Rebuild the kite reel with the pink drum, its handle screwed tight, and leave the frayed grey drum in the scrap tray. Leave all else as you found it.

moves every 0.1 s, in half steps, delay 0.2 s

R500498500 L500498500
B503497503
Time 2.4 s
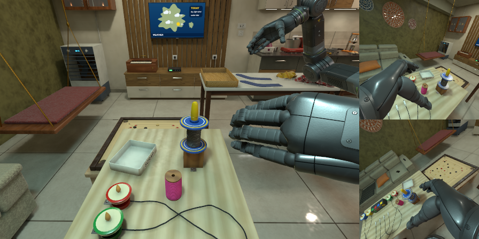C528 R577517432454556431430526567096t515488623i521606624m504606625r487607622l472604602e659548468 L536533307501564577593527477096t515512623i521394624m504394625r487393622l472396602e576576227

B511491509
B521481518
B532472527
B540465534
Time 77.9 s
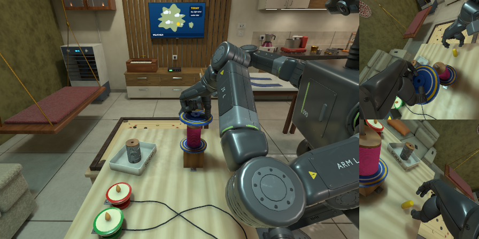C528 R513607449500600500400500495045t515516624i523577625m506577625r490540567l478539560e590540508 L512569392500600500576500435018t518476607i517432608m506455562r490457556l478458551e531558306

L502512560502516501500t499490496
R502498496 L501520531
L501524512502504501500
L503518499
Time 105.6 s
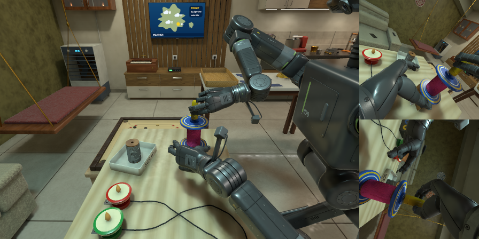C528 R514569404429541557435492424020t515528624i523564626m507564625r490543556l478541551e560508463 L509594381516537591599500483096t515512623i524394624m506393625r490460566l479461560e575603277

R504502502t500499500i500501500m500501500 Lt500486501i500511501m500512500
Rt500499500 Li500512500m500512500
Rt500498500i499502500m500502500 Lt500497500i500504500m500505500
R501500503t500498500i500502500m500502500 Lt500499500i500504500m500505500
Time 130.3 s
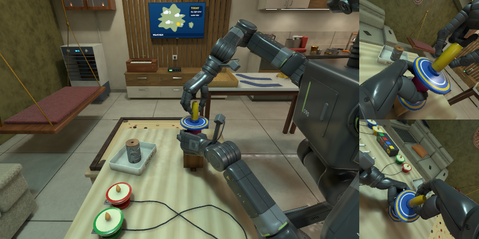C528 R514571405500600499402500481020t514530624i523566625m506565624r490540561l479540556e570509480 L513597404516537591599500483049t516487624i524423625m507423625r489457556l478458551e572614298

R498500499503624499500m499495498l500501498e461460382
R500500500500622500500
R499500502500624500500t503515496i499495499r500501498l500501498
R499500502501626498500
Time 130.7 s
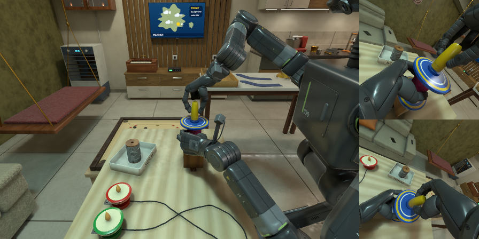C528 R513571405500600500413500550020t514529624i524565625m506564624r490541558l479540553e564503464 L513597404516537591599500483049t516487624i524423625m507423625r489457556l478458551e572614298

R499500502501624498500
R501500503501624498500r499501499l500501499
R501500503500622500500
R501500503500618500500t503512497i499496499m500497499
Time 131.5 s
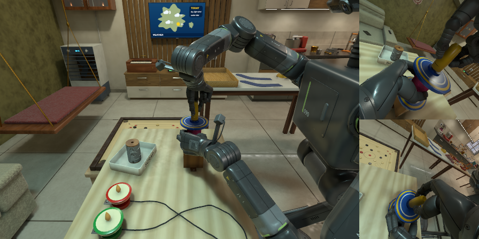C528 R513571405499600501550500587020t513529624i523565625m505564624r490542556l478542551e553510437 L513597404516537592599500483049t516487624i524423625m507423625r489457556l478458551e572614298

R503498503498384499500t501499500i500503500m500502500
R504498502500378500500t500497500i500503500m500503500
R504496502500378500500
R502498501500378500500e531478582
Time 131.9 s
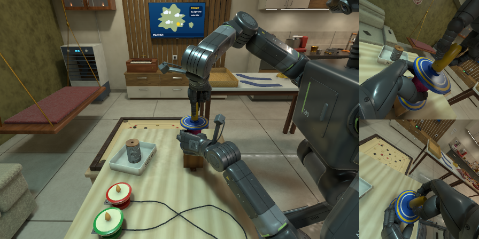C528 R513571405500600500498500600027t514525624i523568625m506566624r491542556l478541551e557504444 L513597404516537592599500483049t516487624i524423625m507423625r489457556l478458551e572614298

R502498501500378500500t500499500m500501500r500498502l501499502
R504498502500378500500t501499500i500501500m500502500r499498506l501499505
R504498502500378500500l501499505
R502498501500378500500i500501500m501502501e539532612
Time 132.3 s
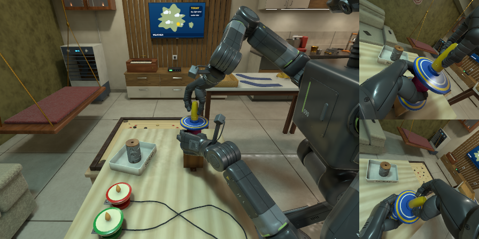C528 R513571405500600500432500573030t514524624i523569625m506568624r491541556l478541551e562501456 L513597404516537591599500483049t516487624i524423625m507423625r489457556l478458551e572614298

R502498501500382500500r500500502l500500502
R502498501498386499500t500501500r500500504l500499504
R502498501498394499500t500507500i500495500m500494500
R499498502498402499500t500511500i500490500m500488500
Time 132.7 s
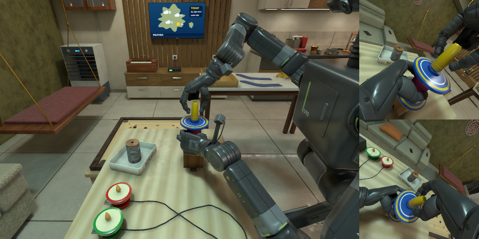C528 R513571405500600501400500490032t515523624i523570625m506571625r490540563l478540557e570510481 L513597404516537591599500483049t516487624i524423625m507423625r489457556l478458551e572614298

R498498499497414501500t500501500i500499501m500499500
R500498500499444502500t501504499i500499500m500499499r500500499l501501499e501532518
R503500499500476500500t501511496i499497498m500498497r500500497l501500497
Rt501515496i499494498m500494498l501500497
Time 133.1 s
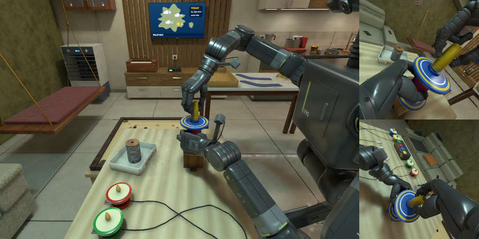C528 R513570406500600500422500437022t515528625i524566626m506565626r490540566l478539560e572518489 L513597404515537591599500483049t516487624i524423625m507423625r489457556l478458551e572614298

R501498498t501512497i499494498m500494498r500500497l501500497
Rt501513497i499492498m499493498r500500497l501501497
R501498498500518500500
R503500499500552500500t501514496r500500497l500500498
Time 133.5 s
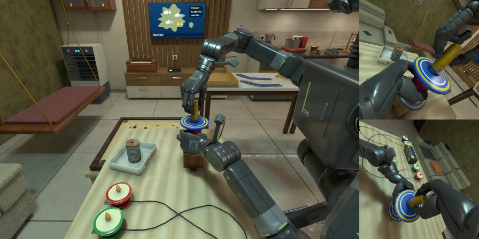C528 R513571406500600500429500429020t515530624i523566625m507565625r490540563l479539557e572520489 L513597404515537591599500483049t516487624i524423625m507423625r489457556l478458551e572614298

R503500499500580500500m500494498r500501497l500500498
R502500501500596500500
R500500500500604500500
R500500500500612500500r500501498l500501498
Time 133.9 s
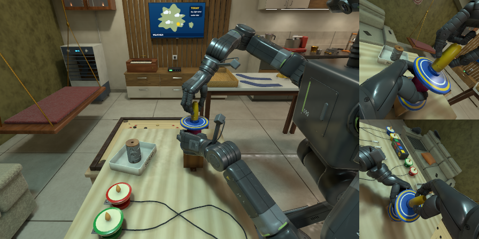C528 R513571406500600500412500453020t514530624i524565625m506564625r490540559l479540554e572514487 L513597404516537591599500483049t516487624i524423625m507423625r489457556l478458551e572614298

R498500499500620500500
R498500499500624500500
R500500500502626501500r499501499l500501499
R499500502500622500500e465490392
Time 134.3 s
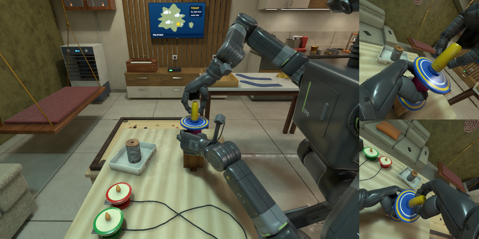C528 R513571405500600499406500534020t514530624i524565625m506564624r490541557l478541551e564504466 L513597404515537591599500483049t516487624i524423625m507423625r489457556l478458551e572614298

R499500502500624500500
R499500502500624500500
R501500503501624498500e472524421
R501500503499622497500
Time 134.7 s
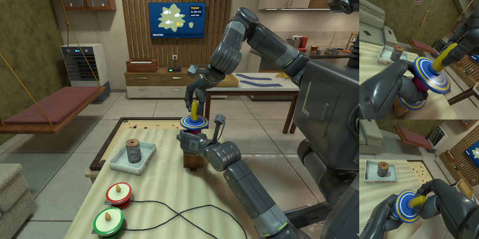C528 R513571405499600500453500588020t514529624i524564625m506563624r490542556l478542551e559502451 L513597404516537592599500483049t516486624i524423625m507423625r489457556l478458551e572614298

R501500503498624499500t504515496i499495499r500501500
R501500503498594499500t502507498i500498499m500498499
R501500503498550499500t500499500i500500499m500500499r500499500
R502500505498486499500i500501500m500501500r500499500
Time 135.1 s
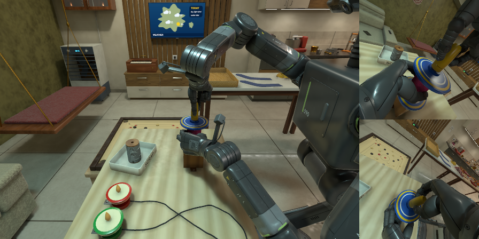C528 R513571405499600501542500591020t513529624i524565625m506564625r490542556l478542551e553510437 L513597404516537592599500483049t516487624i524423625m507423625r489457556l478458551e572614298

R501500503498430499500t500499500i500502500m500502500e516472518
R502498501498392499500t501499500i500503501
R504498502500378500500t500498500i500504500m500503500
R504498502500378500500t500497500i500502500m500503500e530468566
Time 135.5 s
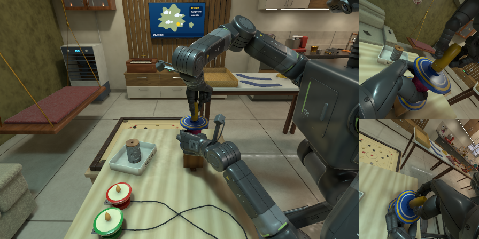C528 R513571405500600500535500594024t513526624i524566625m506565624r490542556l478542551e554508438 L513597404516537592599500483049t516487624i524423625m507423625r489457556l478458551e572614298

R502498501500378500500
R502498501500380500500
R502496501500378500500t501499500i500501500m500501500r500499504l500500503e535498603
R504498502500378500500t502500500m500501500l500499503
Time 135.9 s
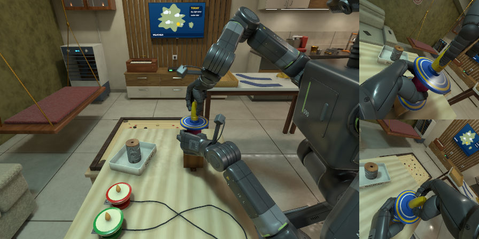C528 R513571405500600500454500589030t513524624i524569625m506569625r490542556l478542551e560502450 L513597404516537592599500483049t516487624i524423625m507423625r489457556l478458551e572614298

R504498500500378500500r500499507l501498506
R504500502498380499500t501500500i500501500m500501500l500499503
R501498503498386499500r500500504l500500503e536550595
R499498502500392500500t501505500i500497500m501496500r500500503l501499503
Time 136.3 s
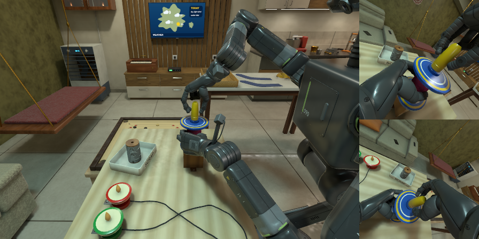C528 R513571405500600500403500526031t514523624i524570625m506570625r490540561l478540554e566504471 L513597404516537591599500483049t516487624i524423625m507423625r489457556l478458551e572614298

R500498500500400500500t500511500i500491500m501490500l501499503
R500498500498408499500i500490500m500490500
R500498500498434499500t500502499i499500500m500501500
R500500500t501507497i499499499m499499498r500500498l500500499
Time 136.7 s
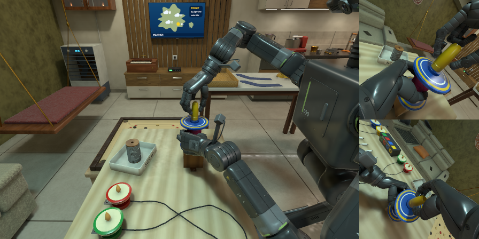C528 R513571405500600501415500447022t515528625i524566625m507565625r490540566l479539559e572517488 L513597404515537591599500483049t516487624i524423625m507423625r489457556l478458551e572614298

R502500501500518500500t501514495i499497498m500497497r500500497l501500497
R502500501500558500500i499495498m500495498
R501500498502586501500t500514496i499493498m500494498r500500497l501501497
R501500498502602501500t501513497r500500497e477458448
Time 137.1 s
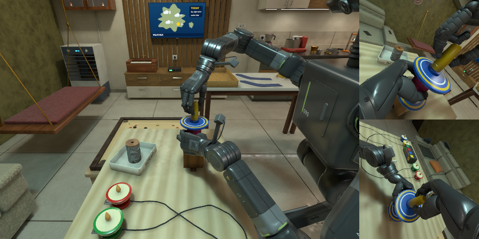C528 R513571406500600500422500437021t515530624i524566625m506565624r490540564l479539557e572517488 L513597404515537591599500483049t516487624i524423625m507423625r489457556l478458551e572614298

R501498498500612500500l500500498
R500500500499618502500r500500497l500500498
R498500499500622500500l500500498
R500500500500624500500e461466388
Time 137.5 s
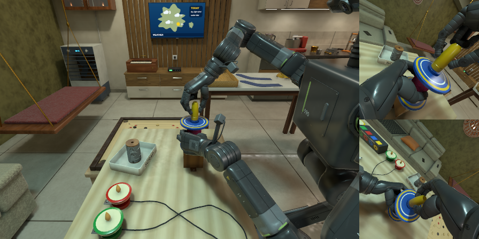C528 R514571405500600500400500502020t515530624i524566625m506565624r490540561l479540555e567508476 L513597404515537591599500483049t516487624i524423625m507423625r489457556l478458551e572614298

R499500502500624500500t502514496m500495499r500501498l500501498
R499500502502624501500e472482387
R499500502501624498500
R501500503500624500500i499496499r500501499l500501499
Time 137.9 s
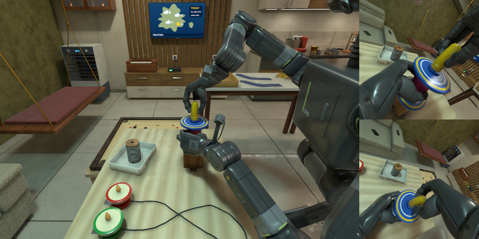C528 R513571405499600499434500575020t514529624i524565624m506564624r490540558l478540552e560503454 L513597404516537592599500483049t516486624i524423625m507423625r489457556l478458551e572614298

R501500503498624499500t502511497i499497499m500496498e476520426
R501500503498624499500t501504500i500499500m500499500e474534445
R501500503498616499500t500499500i500501500m500501500r500499501l500499501
R501500503498576499500t501499500m500501500
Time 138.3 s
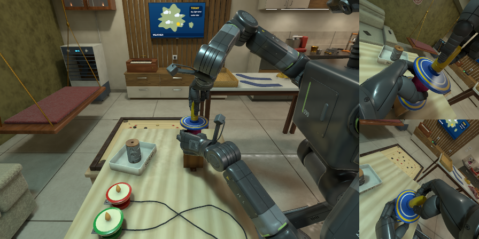C528 R513571405499600500501500600020t514529624i524565624m506564625r490541557l478541551e556505442 L513597404516537592599500483049t516486624i524423625m507423625r489457556l478458551e572614298

R501500503498534499500t501499500i500502500m500502500e495506487
Rt501499500i500503500m500502500
Rt501498500i500503500m500503500
Rt500498499i500501500
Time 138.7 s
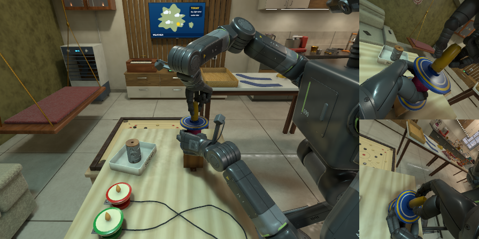C528 R513571405500600500553500585025t513526624i524566624m507566625r490540558l478540552e553510437 L513597404516537591599500483049t516487624i524423625m507423625r489457556l478458551e572614298

hold
R502500501500476500500t501498500i500501500m500502500r500500502l500500502
R502498501500432500500r500501505l501500503
R504498502500394500500i500502501l501499503
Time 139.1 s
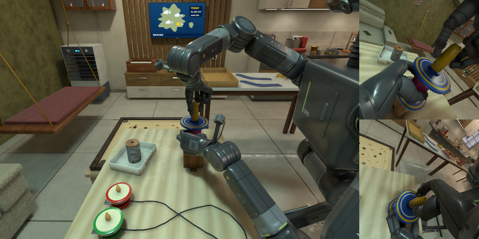C528 R513571405500600500553500585029t514524624i524568625m507569625r490540558l478540552e553510437 L513597404516537592599500483049t516487624i524423625m507423625r489457556l478458551e572614298

R504496502500378500500r500500503l501498503e528460550
R504498502500378500500r500500502l501498503
R502498501500380500500i500501500r500500502
R502498501500378500500l500500502
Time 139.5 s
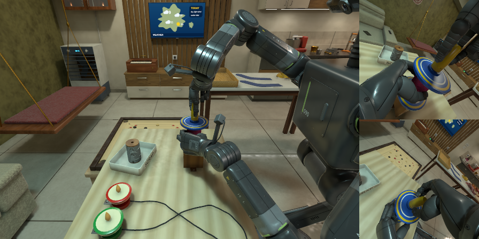C528 R513571405500600500476500597033t515522624i524570625m507570625r491541563l479538557e558503446 L513597404516537592599500483049t516486624i524423625m507423625r489457556l478458551e572614298

R502496501500378500500r499500502e534496599
R504498502500378500500
R504498502500380500500r500499501l500501501
R502498501500380500500
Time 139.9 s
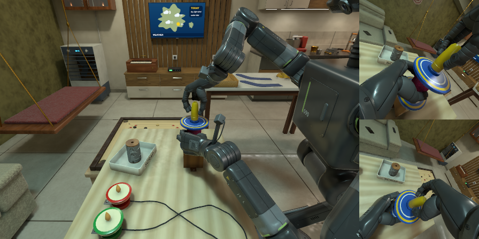C528 R513571405500600500412500548033t515522624i524571625m507571625r490541565l479538559e564502464 L513597404516537591599500483049t516487624i524423625m507423625r489457556l478458551e572614298

R502498501500384500500e535550597
R502498501498390499500t500504500i500496500m500496500
R500500500498400499500t500510500i500490500m500491500
R497498501498408499500t500502500i500499500m499500500
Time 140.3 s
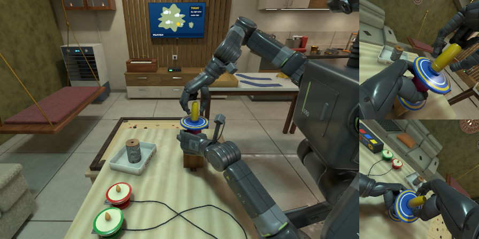C528 R514571405500600501405500470032t515523624i524570625m507570625r490540566l479539559e571511483 L513597404516537591599500483049t516487624i524423625m507423625r489457556l478458551e572614298

R500498500498432499500t501507498i499498499m500498499r500500499l500500499
Rt501511497i499496498m500497498r500500497l500500497
R502500501500512500500t501515496i499493498m500494498l501500497e503488497 Lt498479497m500510498
R501500498500554500500t501513496r500500497
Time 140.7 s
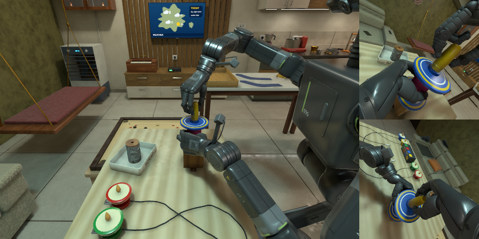C528 R513571406500600500428500430022t515529624i523566625m506566624r490540565l478539558e572520489 L513597404516537591599500483049t516487624i524423625m507423625r489457556l478458551e572614298

R501500498500584500500i499492498m500494498r500500497l501501498
R501500498500600500500l501501498e479462453
R500500500502612501500t502513497r500500497l500500498
R500500500500618500500r500500497l500500498
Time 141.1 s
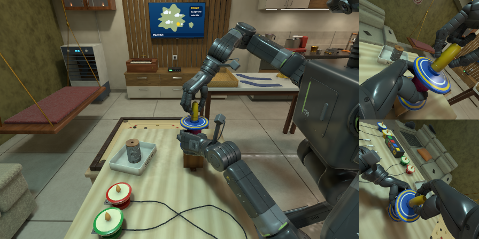C528 R514571406500600500404500471020t515530623i524566625m506565624r490540561l479540555e571512484 L513597404516537591599500483049t515486624i524423625m507423625r489457556l478458551e572614298

R500500500500622500500
R500500500500624500500t502514496m499496499r500501498l500501498
R500500500502624501500e464476385
R499500502503624499500e470482386
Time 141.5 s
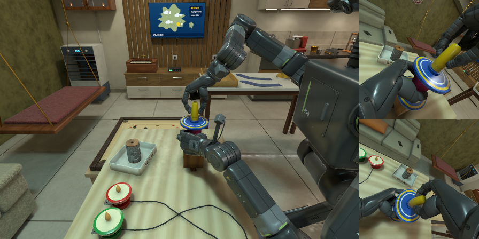C528 R513571405500600499413500549020t515529624i524565625m506564624r491540558l479540553e563505466 L513597404516537591599500483049t515486624i524423625m507422625r489457556l478458551e572614298

R499500502501624498500i499494499m500496499r499501499l500501499
R499500502500624500500
R501502503500624500500e475520423
R501500503498622499500r500501499
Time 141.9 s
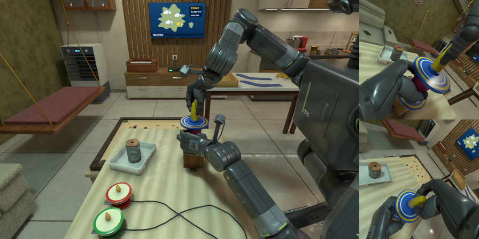C528 R513571405499600500468500595020t514529624i524565625m506564624r490541557l478541552e559503450 L513597404516537591599500483049t515486624i524422625m507422625r489457556l478458551e572614298

R501500503498618499500t503512497i499495499m500497499
R501502503498582499500t501504499i500498499m500499499
R503502503499532497500t500499500i500501500m500501500r500499501
R503500503498466499500t500499500m500501500
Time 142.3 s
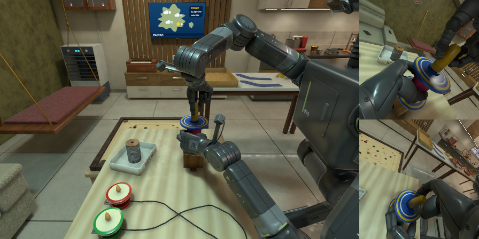C528 R513571405499600501550500587021t514529624i524565625m506564624r490542556l478542551e553510437 L513597404516537591599500483049t515486625i524422625m507422625r489457556l478458551e572614298

R503500503498416499500t501499500i500502500m500502500e518468523 Lt500479497m499511498
R503498503498388499500t501499500i500503500m500503500
R504498502500380500500t500497500i500504500m500503500
R502498501500380500500
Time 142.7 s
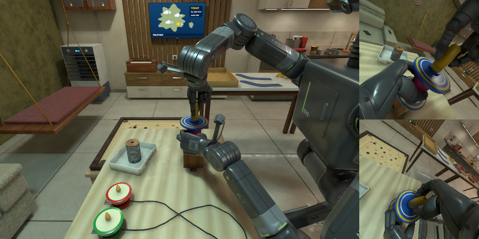C528 R513571405500600500518500598025t514526624i524566625m506566624r490541557l478542551e554508439 L513597404516537591599500483049t516486625i524422625m507422625r489457556l478458551e572614298

R502496501500378500500e532478580
R502498501500378500500m500501500r500500502l500499501
R504496502500378500500t501499500m500501501r500500504l501497503
R504498502500380500500i500501500m500502501l500498505
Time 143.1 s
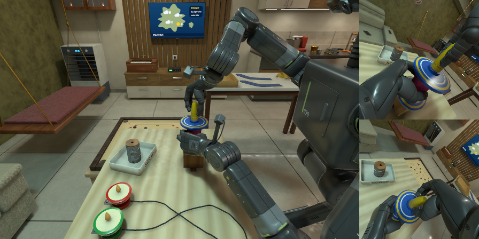C528 R513571405500600500440500580030t514524624i524570625m506569624r490541557l478542551e560502452 L513597404516537591599500483049t516486625i524422625m507422625r489457556l478458551e572614298

R502498501500380500500r500501504e538532609
R502500501500382500500r500500504l500500502
R502498501500384500500t500501500i500499500m500499500r500499505l501500504
R502498501498394499500t500506500i500494500m500493500
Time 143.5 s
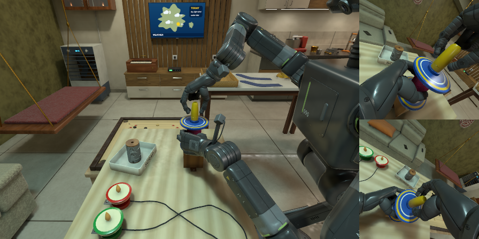C528 R513571405500600500401500510032t515523624i524571625m506570625r490541562l478539556e567505472 L513597404516537591599500483049t516486625i524423625m507422625r489457556l478458551e572614298

R499498502498402499500t500511500i500489500m500489500
R498498499498414499500t500504499i500499499m500498499r500500499e506548536
R498498499497444501500t501507498i499498499m500498498r500500497l500500498
R500500500499476502500t501513496i499496498m500496497
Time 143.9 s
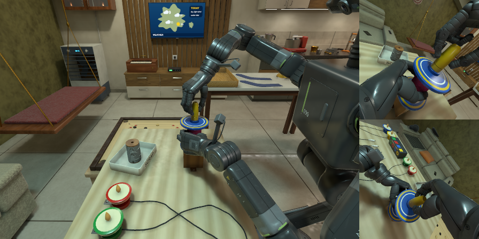C528 R513571405500600500418500443021t515528625i524565626m506564626r490540566l479539559e572516487 L513597404516537591599500483049t516487625i524423625m507423625r489457556l478458551e572614298

Ri499495499r500500497l501500497
Rt500513496i499493498m500494498r500500497
R501498498t499513496r500500497l501501498
R501498498501512498500t500521493i499489497m500491497r500500497l500500498 Lt500471494i498515497m499514497
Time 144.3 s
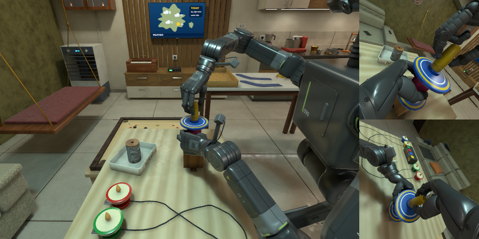C528 R513571406499600500429499429021t516529624i524566625m506565624r490540563l479539557e572520489 L513597404515537591599500483049t516486625i524423625m507423625r489457556l478458551e572614298

R501498498501534498500t501526490i498487496m500489495r500500497l500500498 Lt500469493i498516497m499515496
R500498500500554500500t501527490i498487496m500488495l500500498
R500498500500560500500r500501498l500501498
R500500500500562500500t503527489r500501498l500501498e496458470
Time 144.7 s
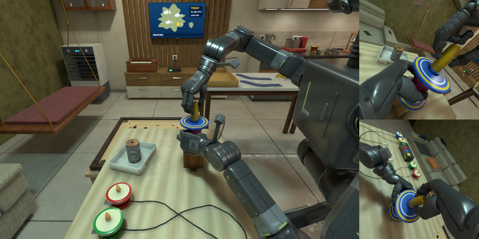C528 R513571405500600500420500440019t514530624i524564624m506564624r490540559l479540554e572518489 L513597404515537591599500483048t516486625i524423625m506423625r489457556l478458551e572614298

R500500500500562500500i498487496
R502500501500562500500
R500500500500562500500t504527490r499501499l500501499
R499500502500562500500
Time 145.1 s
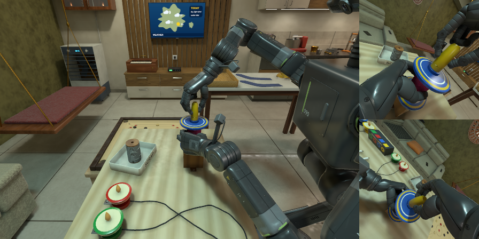C528 R513571405500600500403500478019t514530623i524564625m506564624r491541557l479541552e571510483 L513597404515537591599500483048t515486625i524423625m506423625r489457556l478458551e572614298

R499500502500562500500
R499500502500562500500r500502499e482474443
R499500502501562498500
R502500501501552498500
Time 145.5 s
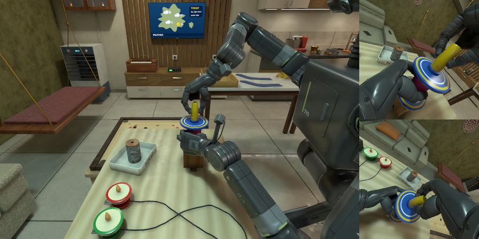C528 R513571405499600499402500519019t514530624i524564625m506564624r490541556l478542551e568505474 L513597404515537591599500483048t516486625i524423625m506423625r489457556l478458551e572614298

R502498501500488500500 L500498500500500500500
hold
hold
hold
